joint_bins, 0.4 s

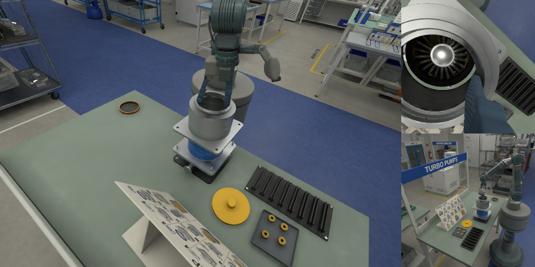R joints -38 3 125 11 52 -4, 312 264 303, -9 11 -99, -58 80 15, 74. Torso joints 241. Base. Camera 740 572 647, -53 -49 -69, -74 66 10

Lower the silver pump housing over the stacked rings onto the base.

126 129 128 125 126 132 255 128 128 128 128
